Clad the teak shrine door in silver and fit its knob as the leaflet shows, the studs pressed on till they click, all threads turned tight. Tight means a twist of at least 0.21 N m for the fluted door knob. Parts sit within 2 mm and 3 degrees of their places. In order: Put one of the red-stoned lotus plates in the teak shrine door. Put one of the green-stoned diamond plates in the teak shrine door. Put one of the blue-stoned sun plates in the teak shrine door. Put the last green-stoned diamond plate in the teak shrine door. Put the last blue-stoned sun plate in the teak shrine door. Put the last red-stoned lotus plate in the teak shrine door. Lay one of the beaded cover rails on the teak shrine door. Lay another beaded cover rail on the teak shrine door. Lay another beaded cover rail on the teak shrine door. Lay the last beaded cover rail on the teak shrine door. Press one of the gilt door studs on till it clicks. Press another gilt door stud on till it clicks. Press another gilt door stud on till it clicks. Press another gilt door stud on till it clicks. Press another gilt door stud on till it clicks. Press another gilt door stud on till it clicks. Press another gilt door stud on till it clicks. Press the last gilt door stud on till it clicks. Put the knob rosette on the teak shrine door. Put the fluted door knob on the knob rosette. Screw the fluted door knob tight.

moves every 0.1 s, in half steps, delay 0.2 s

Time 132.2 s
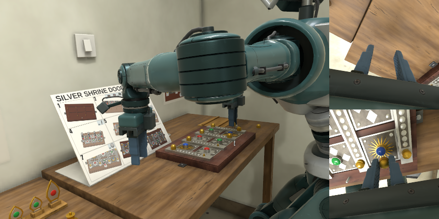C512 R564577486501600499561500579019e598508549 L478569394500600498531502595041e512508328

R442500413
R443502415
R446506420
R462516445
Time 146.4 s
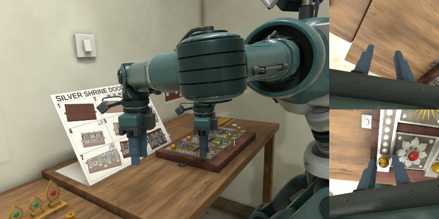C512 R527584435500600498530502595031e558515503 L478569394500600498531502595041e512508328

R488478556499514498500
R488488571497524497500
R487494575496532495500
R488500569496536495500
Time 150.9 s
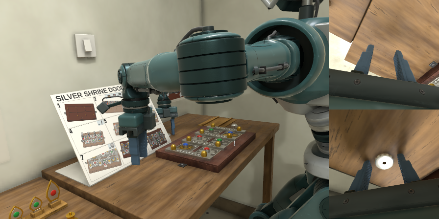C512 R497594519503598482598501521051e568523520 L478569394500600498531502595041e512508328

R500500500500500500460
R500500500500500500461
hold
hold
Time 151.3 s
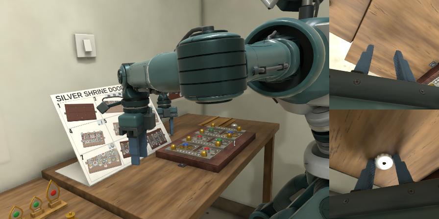C512 R497594519503598482598501521037e568523520 L478569394500600498531502595041e512508328

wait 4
R500496500
R500480500
R502460499
R514438490
R527424477
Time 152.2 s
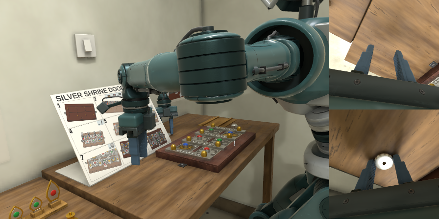C512 R497591519503598482598501521036e569521522 L478569394500600498531502595041e512508328

R547440461
R565466445
R574486435499498498500
R578498432499496498500e538490536
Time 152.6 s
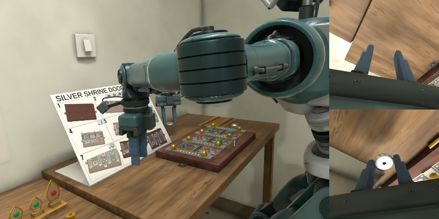C512 R502578514502598483598501521036e575515532 L478569394500600499531502595041e512508328

R577502430499492498500
R577502430499488498500
R577502430498484499500
R577502430498482499500
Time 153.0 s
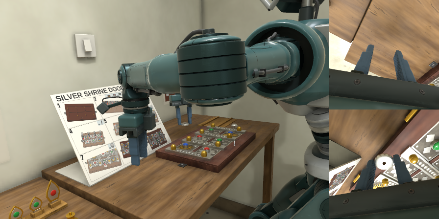C512 R521576497504598483597501525036e586513541 L478569394500600498531502595041e512509328

R577502430499480498500
R577504430499480498500
R575502431498480499500
R575502429498482499500
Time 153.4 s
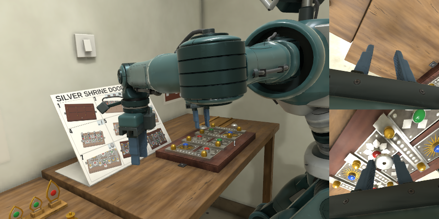C512 R536576483506598483593501537036e588513543 L478569394500600498531502595041e512509328

R573504430500484500500
R567506433500486500500e475502480
R549514454499490498500e481504485
R528520475
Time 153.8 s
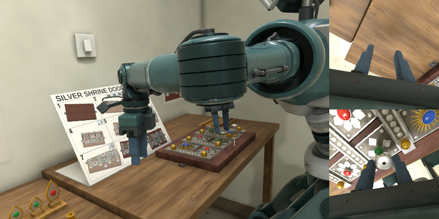C512 R552576468508598484587501549036e586514541 L478569394500600498531502595041e512509328

R511514488
hold
R500500500
hold
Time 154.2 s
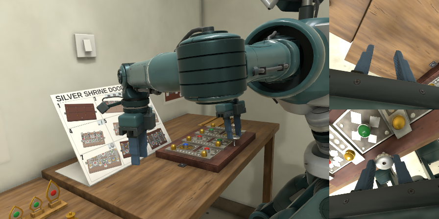C512 R560579460510598484585500553036e583516538 L478569394500600498531502595041e512508328

hold
R500504500
R499510502501500502500
R499518502
R500522500
R500522500
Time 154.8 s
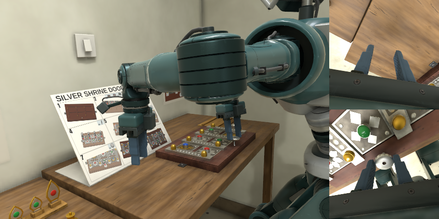C512 R560581461509598484585501553036e583517538 L478569394500600498531502595041e512508328

R500520500
R500516500
R500512500
hold
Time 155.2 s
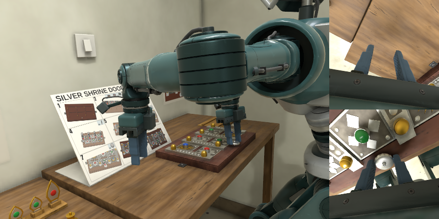C512 R560586461509598484585501553036e583520538 L478569394500600498531502595041e512508328

hold
R500504500500500500513
hold
hold
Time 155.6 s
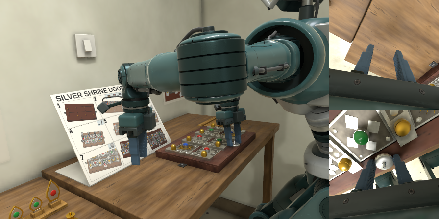C512 R560586461509598484585501553039e583520538 L478569394500600498531502595041e512508328

hold
R500498500
R500482500
R501464504500500500497
R508456527501494502500
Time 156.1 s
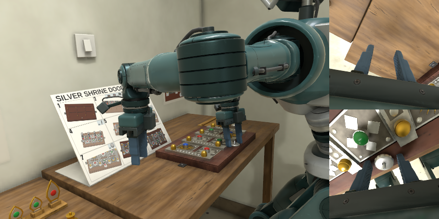C512 R560586461509598484585501553049e583519538 L478569394500600498531502595041e512508328

R514458552501486502500
R521474577503478503500
R526490590504470505500
R526498590504466505500
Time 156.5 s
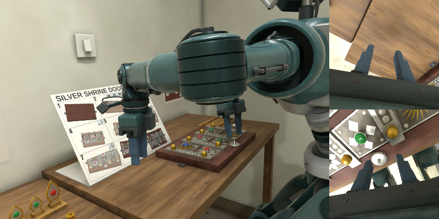C512 R562577469509598485581502559046e593513545 L478569394500600499531502595041e512508328

R524500585506464505500
R520500580506464505500
R520500578504464505500
R521500577504466505500
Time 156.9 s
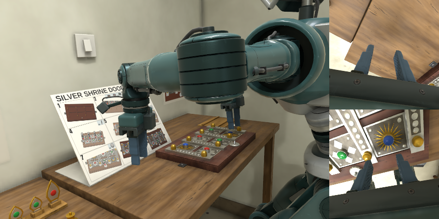C512 R567577486507599490565503576046e607511552 L478569394500600499531502595041e512508328

R521500577506466505500e577486514
R520500580506464506500e580486507
R522502585504464507500e587494503
R526502590504466505500e589498496
